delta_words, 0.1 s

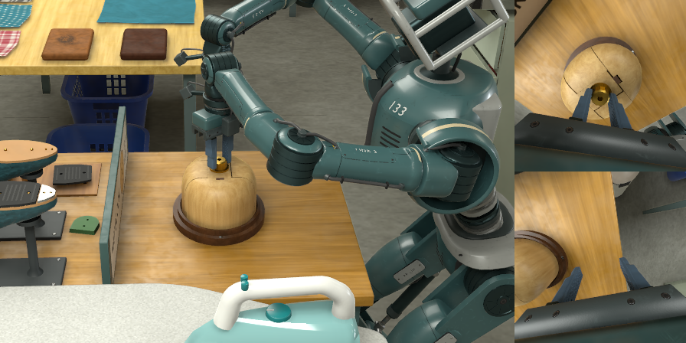R -69 906 1795, -1 100 0, -8 0 100, 69. L -55 898 1569, 0 100 1, 74 0 67, 30. Base. Camera 1039, 1 51 86, 100 -3 0

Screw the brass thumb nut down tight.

R right 0 L right 0 cw 5 open 11 B500500500
